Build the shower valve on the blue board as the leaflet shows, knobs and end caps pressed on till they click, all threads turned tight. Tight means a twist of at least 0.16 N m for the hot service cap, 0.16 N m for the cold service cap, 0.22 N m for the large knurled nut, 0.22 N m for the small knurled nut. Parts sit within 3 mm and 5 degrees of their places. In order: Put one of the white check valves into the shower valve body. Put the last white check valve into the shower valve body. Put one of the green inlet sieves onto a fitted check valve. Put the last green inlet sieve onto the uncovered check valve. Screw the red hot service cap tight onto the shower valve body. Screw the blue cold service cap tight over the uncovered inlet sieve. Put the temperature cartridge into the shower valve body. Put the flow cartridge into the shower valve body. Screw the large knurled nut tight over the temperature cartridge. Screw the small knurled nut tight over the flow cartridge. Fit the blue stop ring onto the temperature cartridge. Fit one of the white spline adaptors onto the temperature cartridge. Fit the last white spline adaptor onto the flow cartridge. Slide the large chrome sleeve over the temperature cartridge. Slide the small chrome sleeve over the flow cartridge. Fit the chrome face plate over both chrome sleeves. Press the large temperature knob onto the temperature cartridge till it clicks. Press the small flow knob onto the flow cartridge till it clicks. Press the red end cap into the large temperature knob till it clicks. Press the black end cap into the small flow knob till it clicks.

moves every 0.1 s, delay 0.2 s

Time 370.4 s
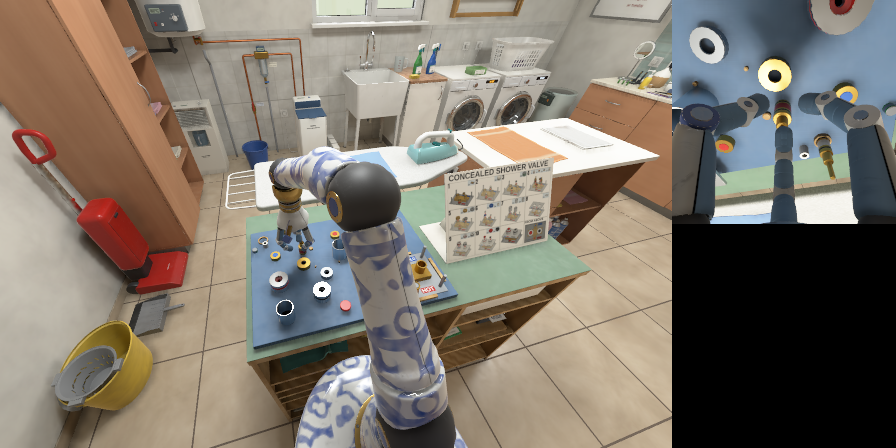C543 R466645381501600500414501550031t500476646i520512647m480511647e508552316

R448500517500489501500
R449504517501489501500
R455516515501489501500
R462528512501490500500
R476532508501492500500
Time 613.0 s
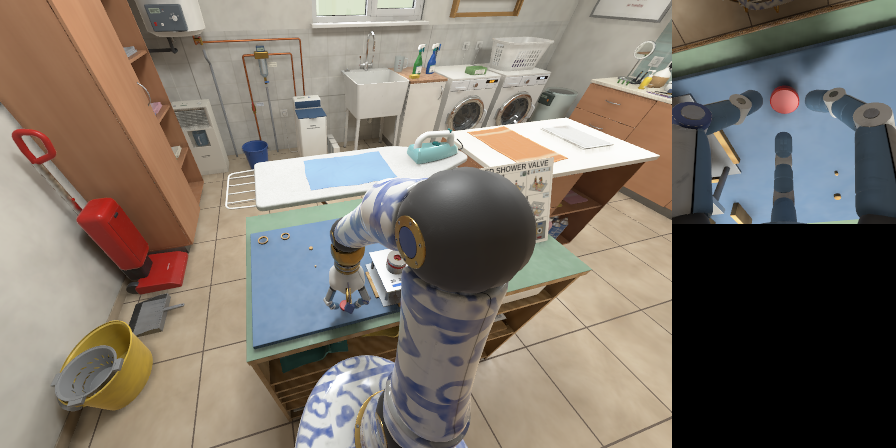C543 R505656339501600499412501547044t500470647i526515646m473515646e523535285

R501499500500500500500
hold
R500500500
R500501500
R500506501
R500510501
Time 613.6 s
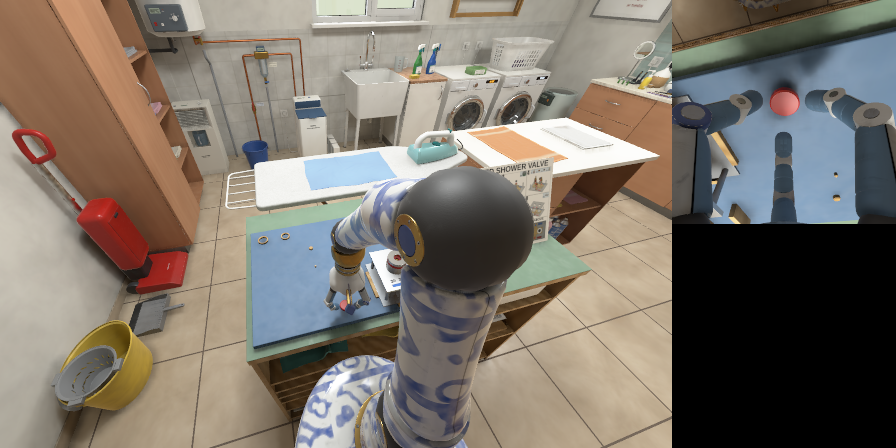C543 R505657340500600500411500546044t500470647i526515646m473515646e523536286

R500511501
R500511500
R500508500
R500504500
R500502500
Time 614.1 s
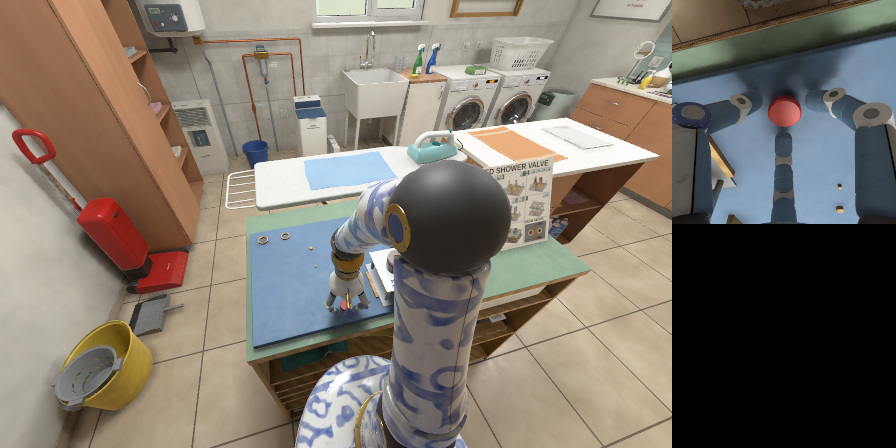C543 R505663340500600500411500546044t500470647i526515646m473515646e522537290

hold
hold
Rt500503500i498499500m502499500
Rt500508500i493496500m507497500
Rt500512500i490495500m510495500
Rt500508500i490495500m510495500
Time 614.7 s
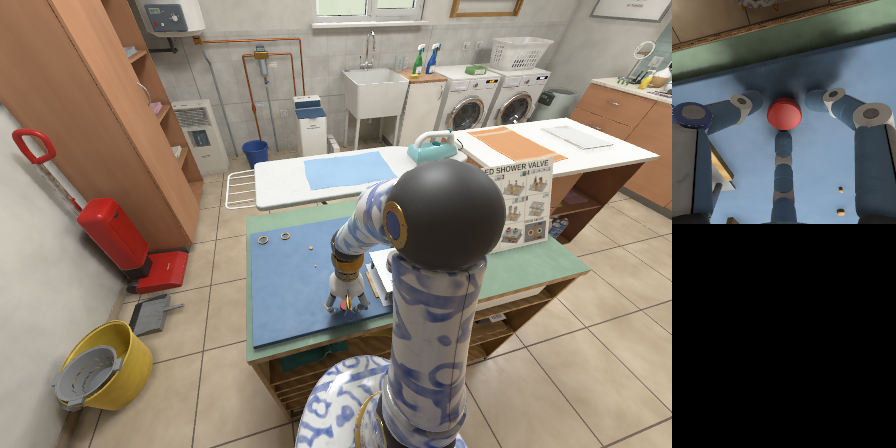C543 R505663340500600500411500546042t500471647i525514646m474514646e522537291

Rt500503499i496498499m504497499
Rt500505497i494496496m506496496
Ri494496496
Rm506497497
Rt500504498
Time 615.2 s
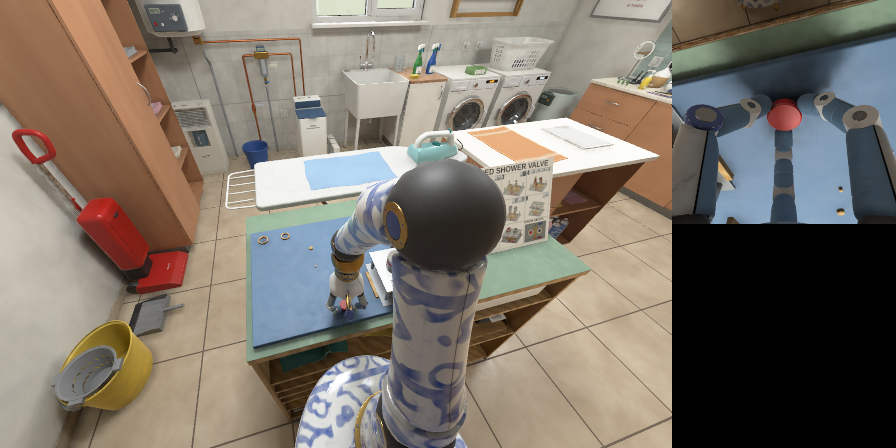C543 R505663340500600500411500546028t500479646i519511646m480511646e522537291

hold
hold
R502486501500501500500
R506472504500502500500
R516466511500503500500
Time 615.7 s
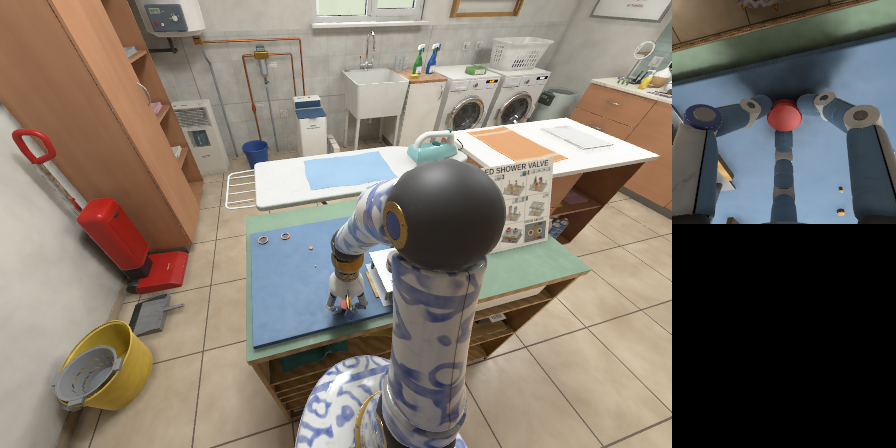C543 R506662340500600500411500547028t500479646i519511646m481511646e522537291

R526464518500504500500
R533465523500505500500
R537467525499505500500
R538469526499505499500
R538470526500505499500
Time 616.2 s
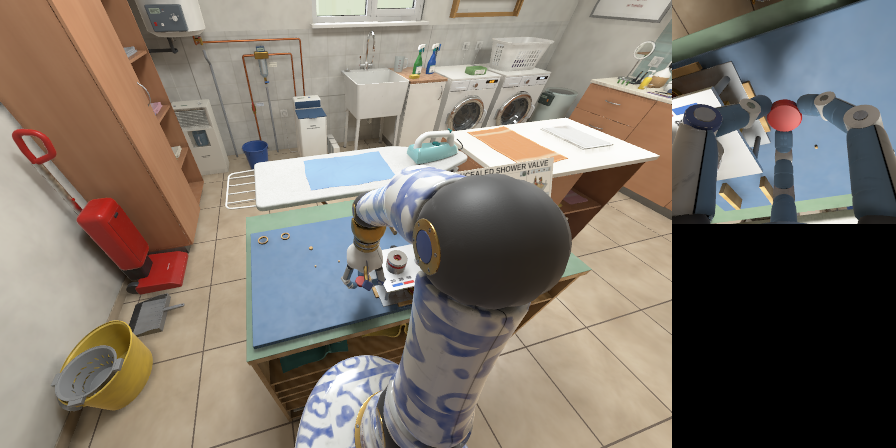C543 R518643349499600500415499553028t500479646i519511646m481511646e526535281

R539471526500505499500
R538475525500505499500
R531488521500504500500
R521502514500503500500
R511505508
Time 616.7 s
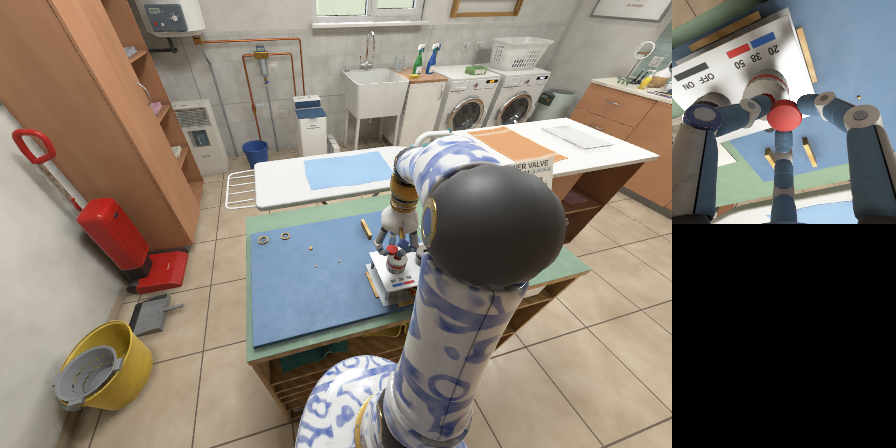C543 R539628363499600500420500561028t500479646i519511646m481511646e529536286

hold
hold
hold
R499507494
R499514490
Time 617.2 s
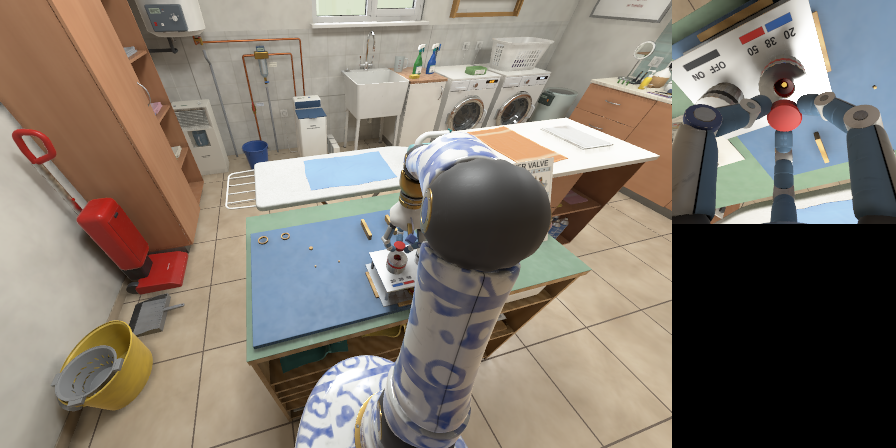C543 R543629366499600500422500562028t500479646i519511646m481511646e530537291

R499511493
R500506498
hold
hold
R500500500
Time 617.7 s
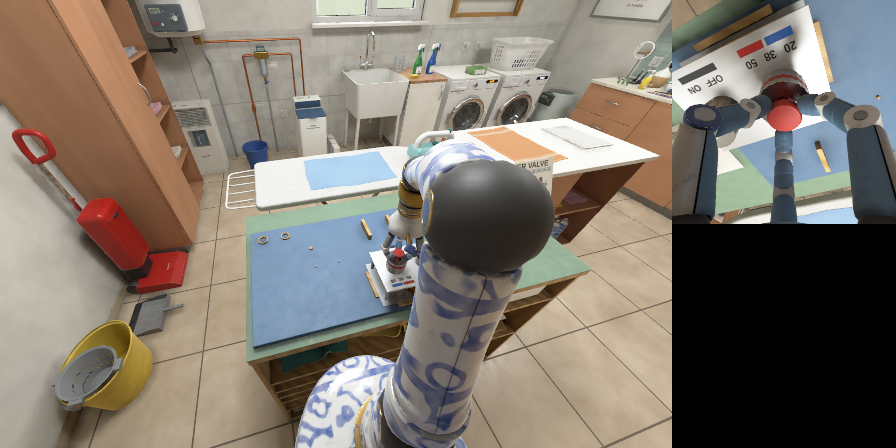C543 R542634363500600500422500562028t500479646i519511646m481511646e530537290

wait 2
R500501500
R500503500
R500504500
R500504500t500503499i496497498m504498498
Rt500501500i499499500m502499500
Rt500499500i501500500m499500500
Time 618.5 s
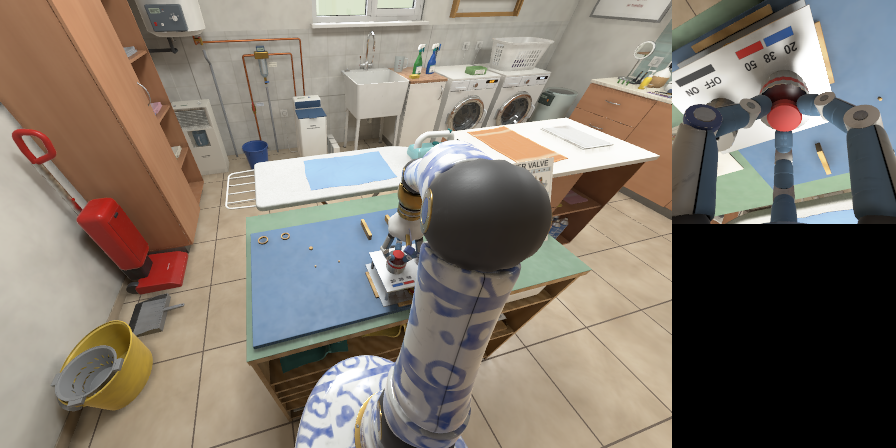C543 R542636363500600500422500562028t500479646i519511646m481511646e530537291

R500500500t500498500i501501500m499501500
Rt500498500i502501500m498501500
Rt500498500i502502500m498502500
Rt500496500i503502500m496502500
Rt500496500i503502500m496502500
hold
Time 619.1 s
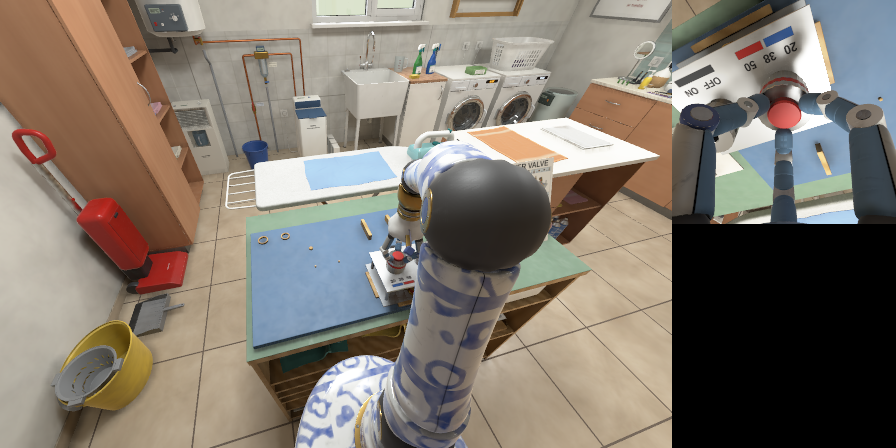C543 R542636363500600500422500562034t500476646i522512646m478512646e530537291

Rt500499500
Rt500501500
Rt500501500
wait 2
R500498500i499500500
R500496500t500504499i495497499m505498499
R500493501t500509497i489494496m511494496
R500492502500500499500t500514494i483490492m518490492
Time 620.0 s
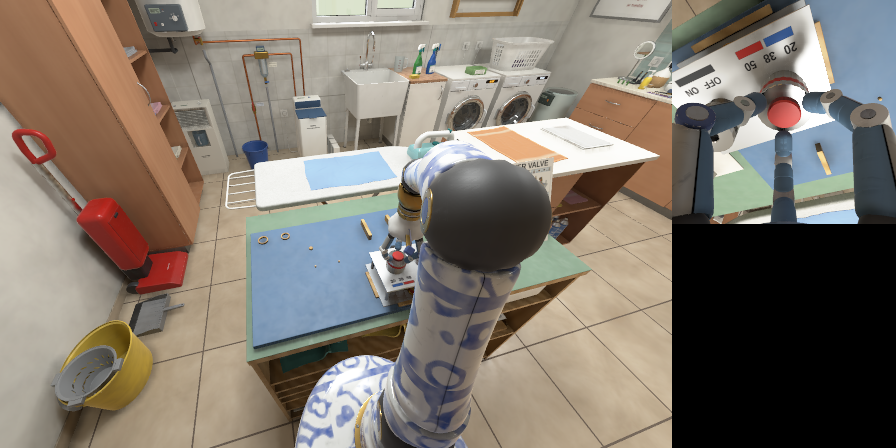C543 R542635363500600500422500562038t500474646i523514646m475514646e530537291

R500495501t500498501i502501501m498501501
Rt500492503i508505504m493504504
Rt500490504
Rt500502501i499499502m501499502
Rt500510501i491495501m509495501
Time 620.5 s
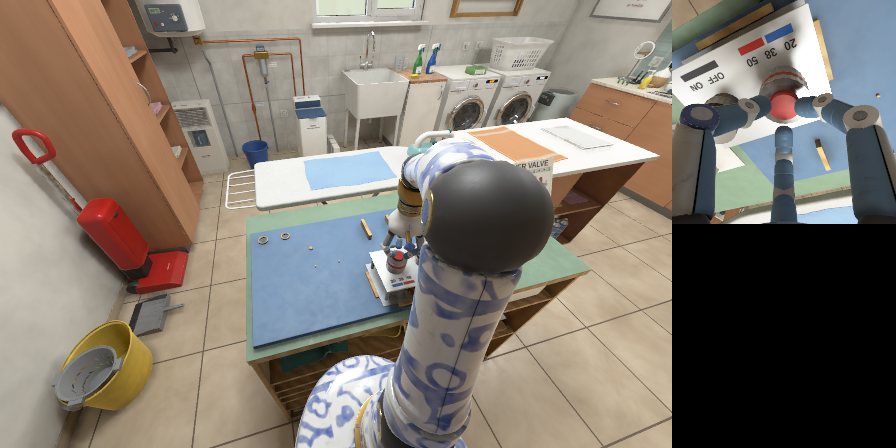C543 R542633363500600500422500562032t500476646i520512646m479512646e530536290

Rt500511500i490494500
Rt500502500i497498499m503498499
Rt500509496i488493494m512493494
Rt500502500i499499500m501499500
Rt500508497i491494496m510495496
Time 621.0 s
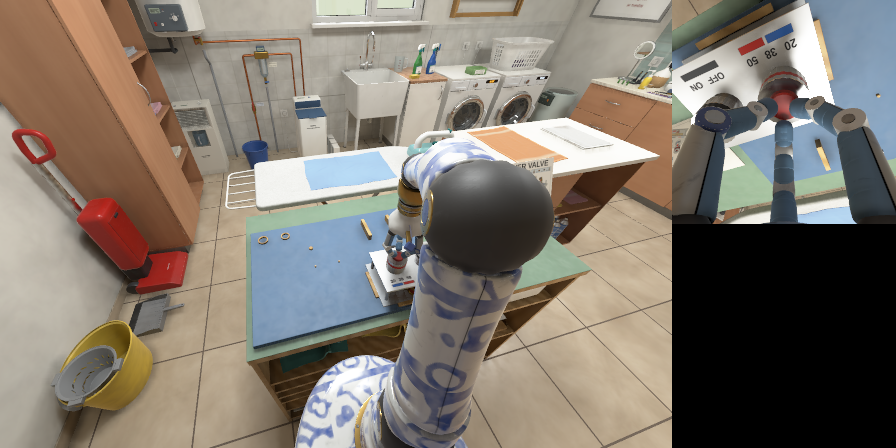C543 R542633363500600500422500562014t500484646i512507646m487507646e530536290

Rt500512494i485491490m515492490
Rt500498501i501501501m499501501
Rt500498501i501501501m498501501
R500501500t500497502i504503503m496503503
R500502500t500501500i499500500m501500500
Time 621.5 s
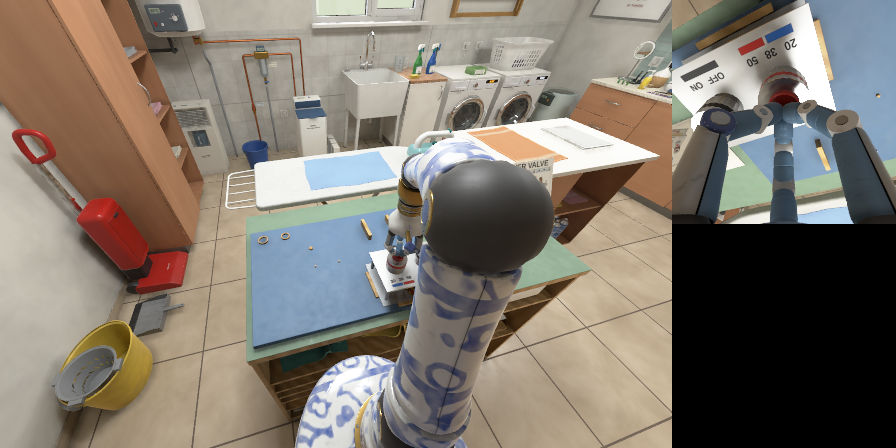C543 R542633363500600500422500562001t500490645i507503644m493504644e530536290

R500505500t500506498i492496496m508496496
R500507500t500499501i502502501m498501501
R500507500t500497502m497502502
R499508500t500496503i505503503
R499508500t500495503i505503503m496502503
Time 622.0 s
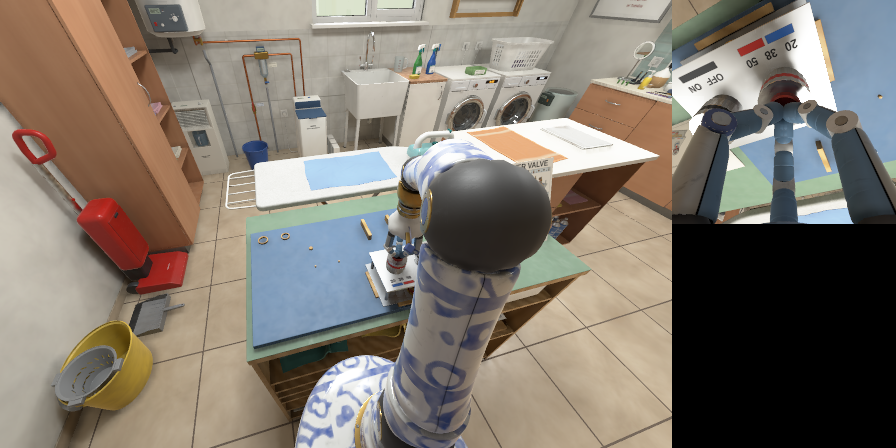C543 R542634363501600500422500562000t500491645i507504644m493504644e530537291

Ri506503503m495503503
R499507500t500493504i506504504
R499503500i507504504m494503504
R499499500t500492504i508504504m494504504
R500495500t500492504m494504504
R500494500i505503502m495503502
R500496500t500501500i499500500m500500499
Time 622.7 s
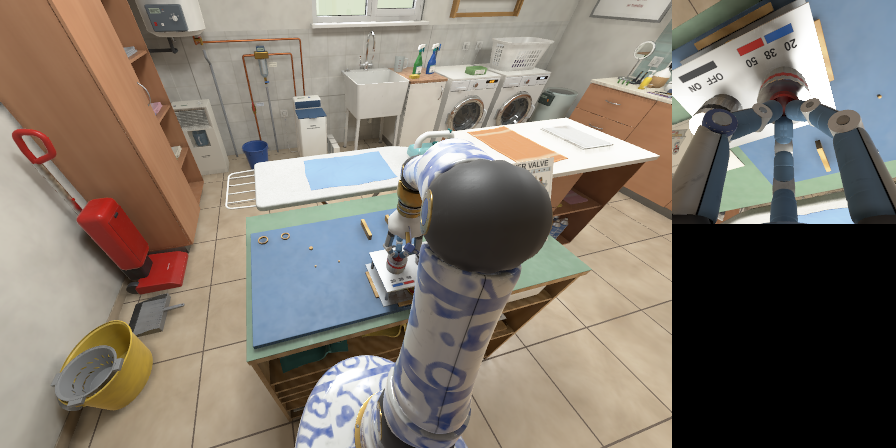C543 R542634363501600500422500562007t500488647i510506647m490505647e530537290

Rt500504498i497498499m503498498
Ri496498498
Rt500503498
R501498505500499500500t500496499i503502499m497502499
R503495515500497500500t500490500i509505500m491505500
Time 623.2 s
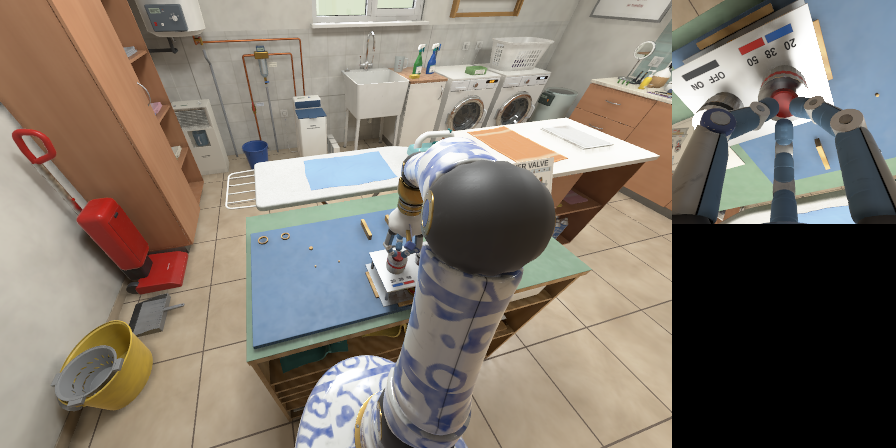C543 R542632363500600500422500562010t500487647i511507647m489507647e530536289

R505499527500494500500t500485500i513508500m487508500
R507508540500491500500t500487500i512507500m488507500
R509517546500490500500
R509523547501489501500
R507529541501489501500
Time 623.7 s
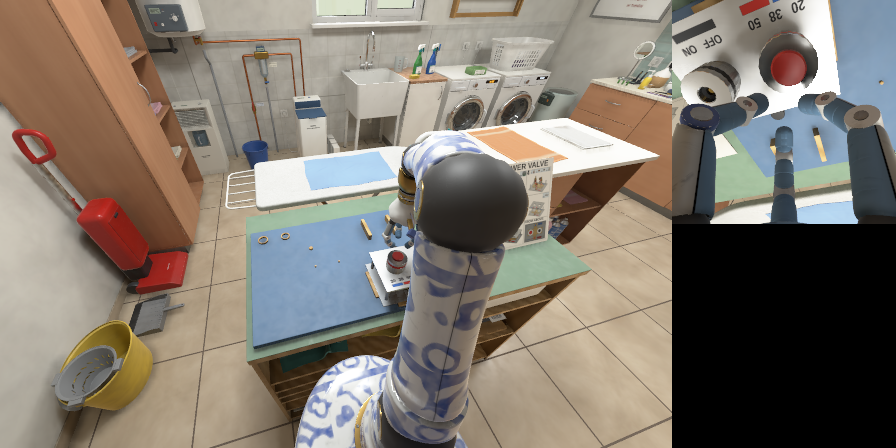C543 R544632375500600499416501555035t500474647i522513646m478513647e531540300

R507537534501490500500
R504539524502491500500
R502533511502492500500
R501521503
R500509501501498500500
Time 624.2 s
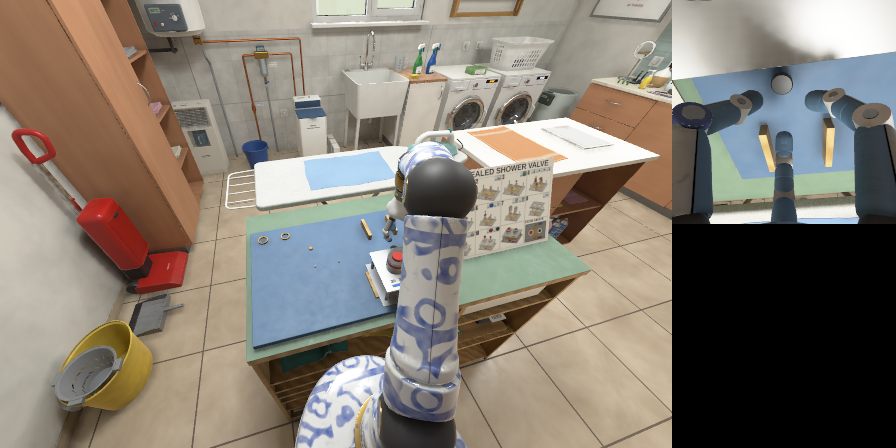C543 R548650395499600499407500537043t500470647i526515646m475515646e535554322

hold
hold
R500507500
R500514500500500499500
R500515500
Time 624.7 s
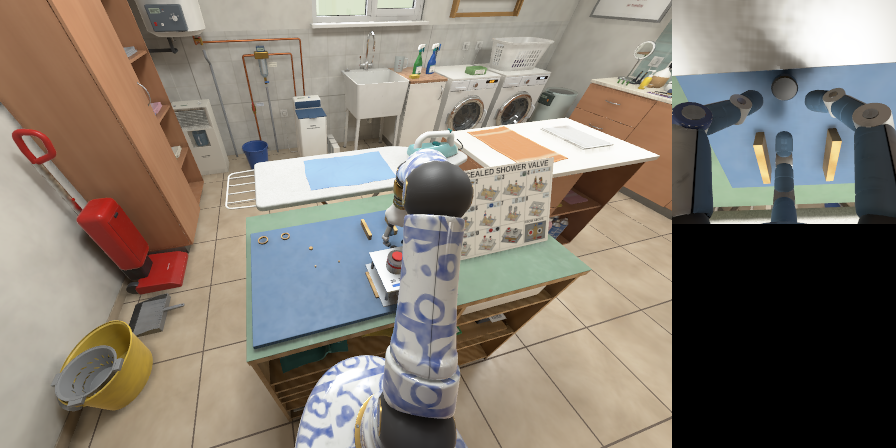C543 R548655396499600500406499533043t500470647i526515647m475515646e536556324

R500513500
R500509500
R500506500
R500503500
hold
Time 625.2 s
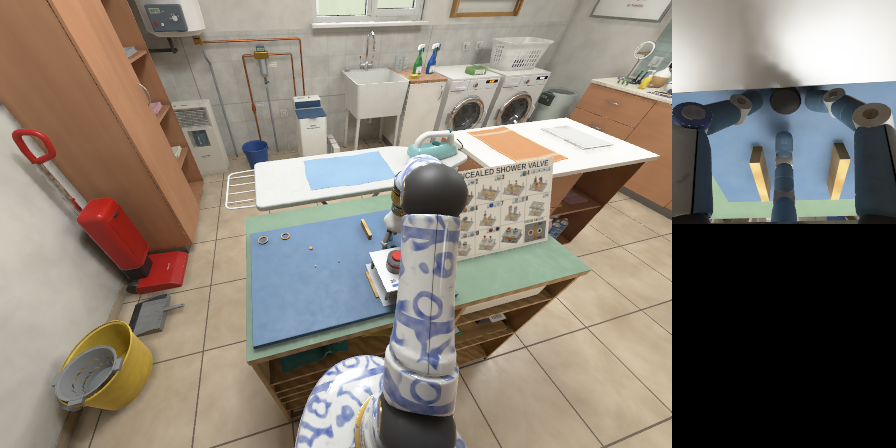C543 R548662396500600500406500533043t500470647i526515647m475515646e536558327

hold
Rt500505500i496498500m504498500
hold
Rt500505500i496497500m504498500
Rt500505500i496497500m504497500
Rt500505500i496497500m504497500
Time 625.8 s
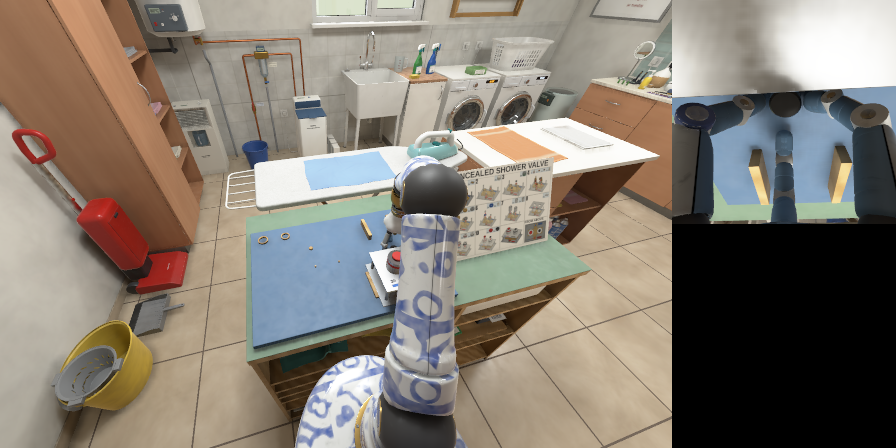C543 R548663396500600500406500533038t500474647i523514647m477514646e536559327

Rt500501500i499499500m500499500
Rt500503498i495497497m503498498
Rt500505497i493495496m505497497
Ri494496497
Rt500506498i495495498m504498499
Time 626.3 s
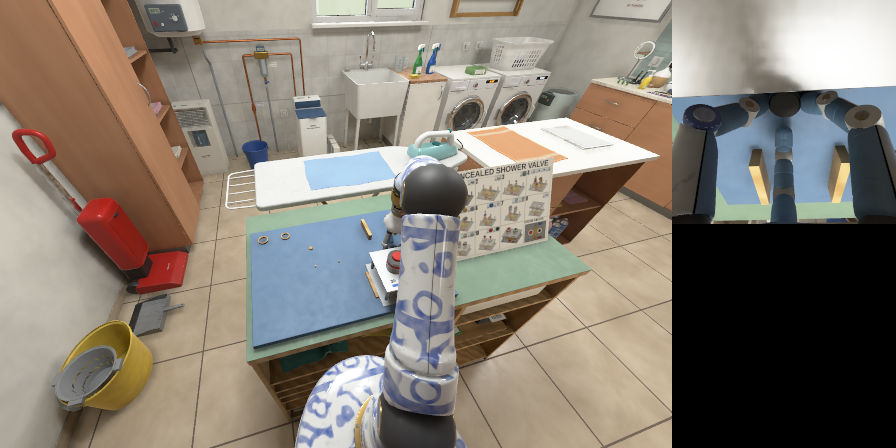C543 R548663396500600500406500533030t500477647i521512647m481511646e536559327

Ri496494498
Ri496493498
hold
R499495501
R498487503
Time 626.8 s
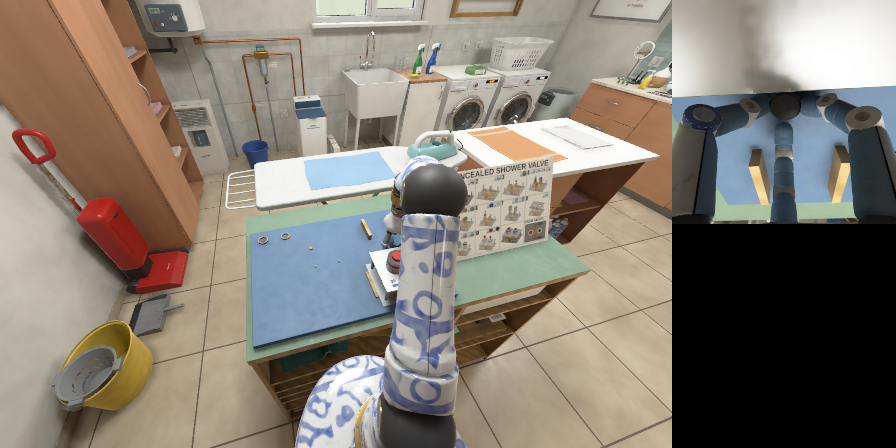C543 R548663396500600500406500533025t500478646i519513646m486508644e536559327

R497490505
R496505506
R496513506
R498508503
R500502500t500503499i498496499
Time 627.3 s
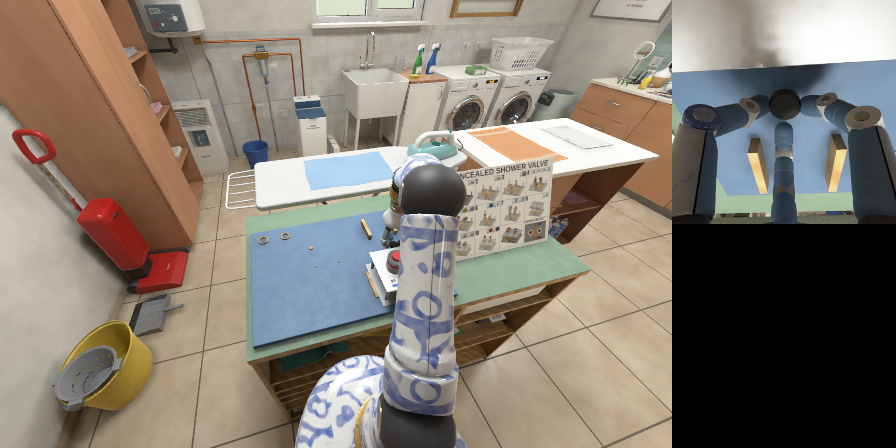C543 R547661398500600500406500533025t500478646i519513646m486508644e535559328

Rt500500499i499500500
Rt500499500i501500500m499501500
R500500500t500498500i502501500m498501500
Rt500498500m497502500
Rt500497500i503501500m497502500
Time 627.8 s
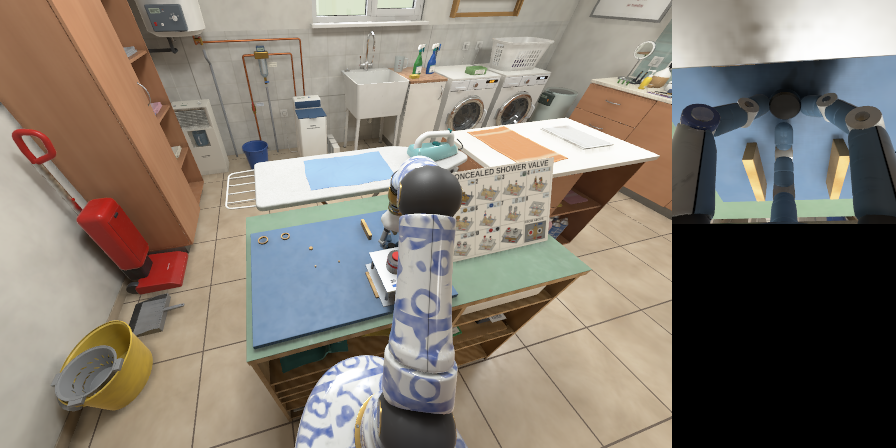C543 R547663399500600500406500533026t500477646i519514646m486508644e535560329

Rt500495500i505502500m493504501
Ri504501500m492505502
Rm493504502
hold
Rt500499500m497501501
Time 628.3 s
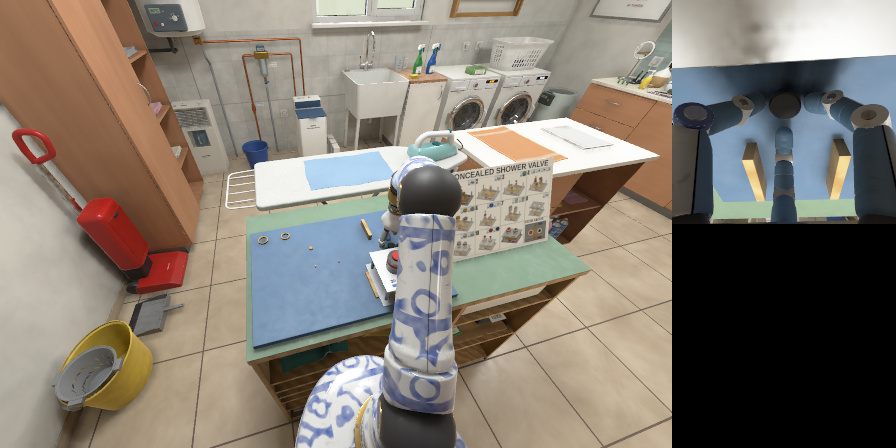C543 R547664399500600500406500533038t500472646i524515646m479512645e535560329

hold
hold
R500492500m499501500
R500484498t500501500i500499500m501500500
R501484494t500503500i496497499m504498499
R502489491500499500500t500501500i500499500m501500500
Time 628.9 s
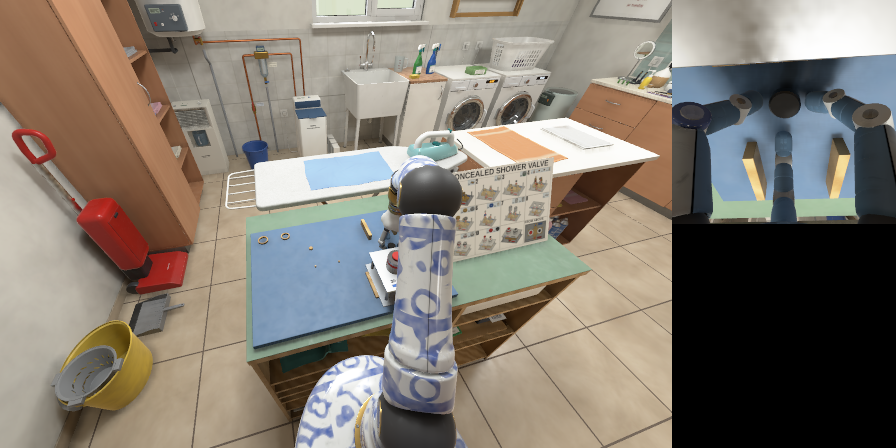C543 R547662399500600500406500533043t500470646i525515646m474514646e535560328

R501495493t500502499i497498499m503498499
R500498497t500499501i501501501m499501501
Rt500499501
hold
Ri501500500
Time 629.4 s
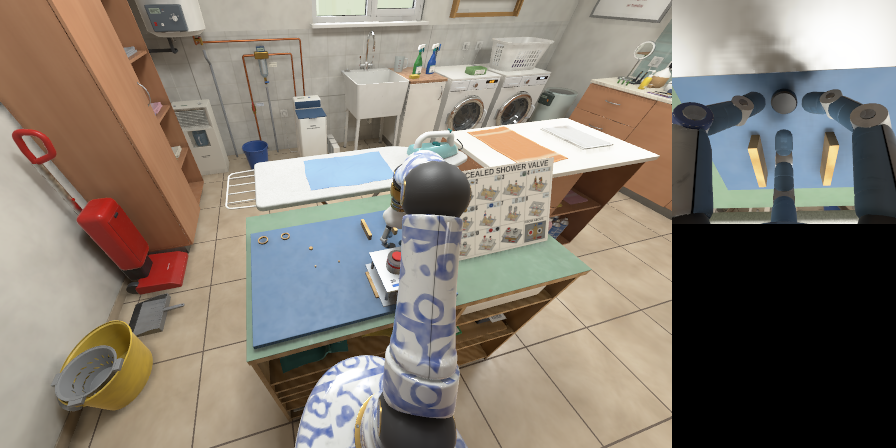C543 R547657396500600501405500532038t500472646i523513646m477513646e535556325

R500505501499499501500
R500510501
R501512501
R500511500
R500508500
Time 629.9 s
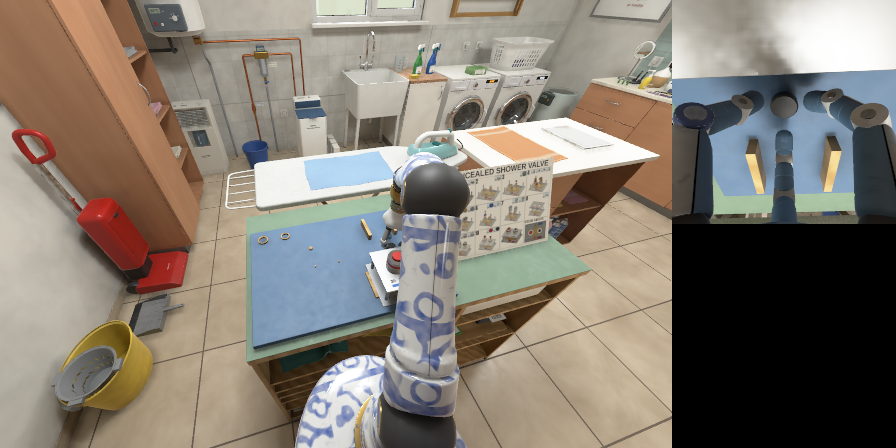C543 R547660396499600499405500531041t500471647i525514647m476514647e536557326

R500504500
hold
R500500500
R500500500t500504500i498499500m503498500
Rt500509500i493496500m508495500
Rt500513500i490494500m511493500
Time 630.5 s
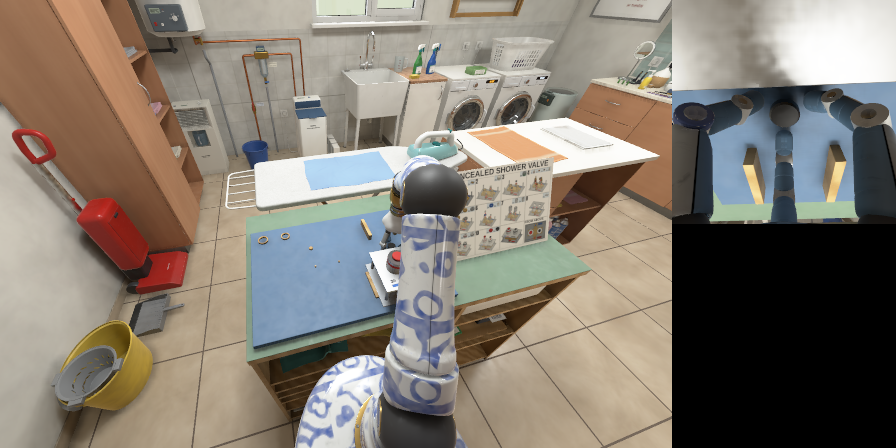C543 R547663396499600500405500531041t500471647i525514647m476514647e536559327

Rt500504500i494497500m502499500
Rt500505498i494497498m506497497
Rt500506497i493496496m508496496
Rt500505498i495496497m507496497
Rt500504498
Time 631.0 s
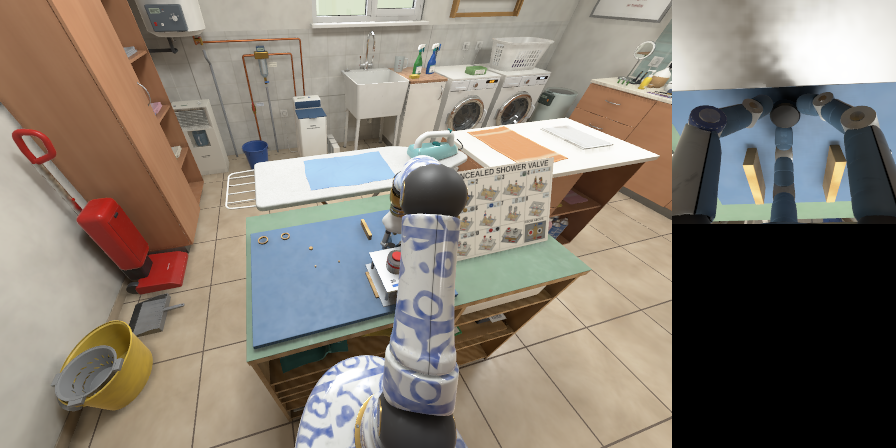C543 R547663396499600500405500531025t500480647i518511647m482510647e536559327

hold
hold
R500490500500501500500t500505498i494497497
R501478499500503500500
R503467495500507500500
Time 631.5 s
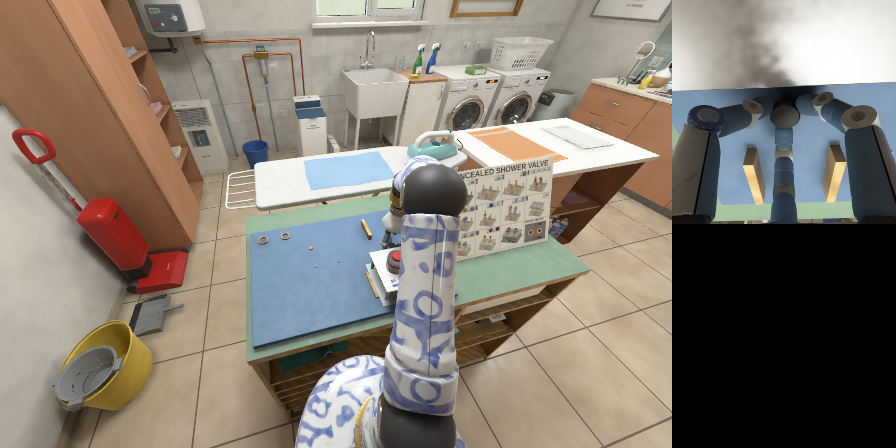C543 R547663396499600499405500532024t500480646i518510647m483509646e536558327

R506461490500511500500i494496497
R511461484500512500500
R515463478499512500500
R519468473499513500500
R521473470499513500500
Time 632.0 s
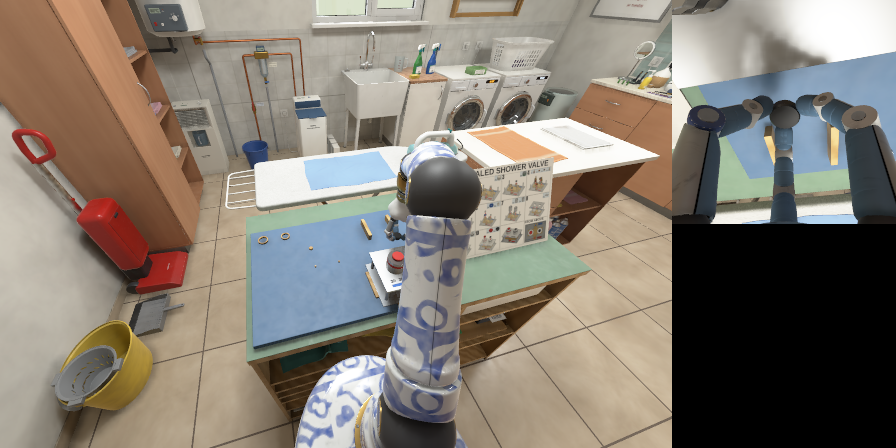C543 R550646392500600500411499545024t500480646i518510646m483509646e535551318

R522475468499513500500
R521479469499512500500
R517488475499509500500
R513495482499507500500
R507499491
